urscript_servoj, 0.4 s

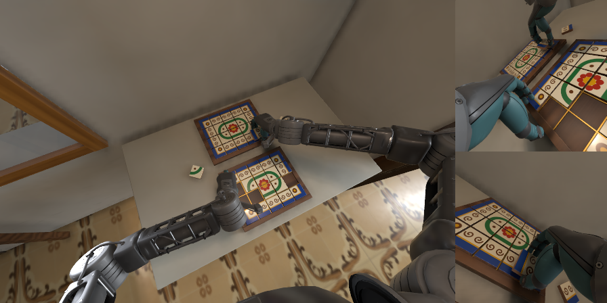R joints 60 65 -91 111 25 -45 70, 528 -267 60, 8 3 -100, 99 8 8, 46, tips 15 16 124, 24 77 125, 7 77 125, -10 42 57. L joints 34 17 -81 117 4 -93 71, 337 -71 63, -5 1 -100, -97 22 5, 59, tips 15 -10 124, 24 -84 126, 6 -83 125, -10 -40 66. Torso joints 373. Base. Head -19 67. Camera 215 -19 733, 37 -13 -92, -33 -95 0
servoj([1.0503, 1.1318, -1.5915, 1.9393, 0.4424, -0.7779, 1.2298]) # right
rq_move(132) # right
set_thumb([0.015, 0.016, 0.124]) # right
set_index([0.024, 0.077, 0.125]) # right
set_middle([0.007, 0.077, 0.125]) # right
set_ring([-0.010, 0.042, 0.057]) # right
servoj([0.5991, 0.2929, -1.4131, 2.0444, 0.0761, -1.6300, 1.2473]) # left
rq_move(99) # left
set_thumb([0.015, -0.010, 0.124]) # left
set_index([0.024, -0.084, 0.126]) # left
set_middle([0.006, -0.083, 0.125]) # left
set_ring([-0.010, -0.040, 0.066]) # left
set_torso([0.373])
set_base([0.000, 0.000, 0.0000])
set_head([-0.3327, 1.1686])

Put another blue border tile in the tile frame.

servoj([0.9172, 1.1264, -1.5986, 2.1949, 0.1521, -0.9771, 1.4717]) # right
rq_move(171) # right
set_thumb([0.016, 0.023, 0.123]) # right
set_index([0.024, 0.073, 0.125]) # right
set_middle([0.006, 0.073, 0.125]) # right
set_ring([-0.010, 0.041, 0.058]) # right
servoj([0.6707, 0.4746, -1.3468, 2.0611, 0.2252, -1.3996, 1.0494]) # left
rq_move(98) # left
set_middle([0.006, -0.084, 0.125]) # left
set_base([0.000, 0.000, 0.0001])
